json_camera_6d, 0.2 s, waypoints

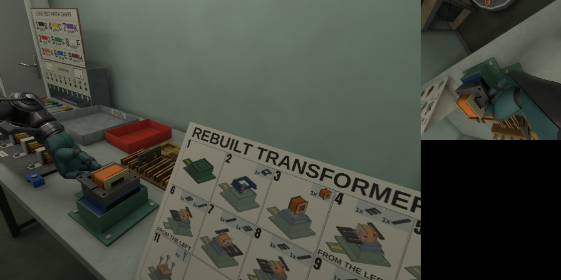R -278 73 514, 97 20 -15, -14 93 35, 4, tips 15 39 122, 23 58 122, 5 57 123, -8 29 65, -17 31 56. Base. Camera 402, 8 -90 -42
{"arm": {"position": [-0.278, 0.073, 0.514], "rotation": [-0.205, 0.315, -0.927, -0.141, 0.927, 0.347], "gripper": 0.004, "thumb": [0.015, 0.039, 0.122], "index": [0.023, 0.058, 0.122], "middle": [0.005, 0.057, 0.123], "ring": [-0.008, 0.029, 0.065], "little": [-0.017, 0.031, 0.056]}, "base": [0.000, 0.000, 0.000]}

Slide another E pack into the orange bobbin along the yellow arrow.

{"arm": {"position": [-0.278, 0.073, 0.514], "rotation": [-0.205, 0.315, -0.927, -0.141, 0.927, 0.347], "gripper": 0.010, "thumb": [0.015, 0.034, 0.122], "index": [0.023, 0.063, 0.123], "middle": [0.005, 0.062, 0.123], "ring": [-0.008, 0.029, 0.066], "little": [-0.017, 0.031, 0.058]}, "base": [0.000, 0.000, 0.000]}
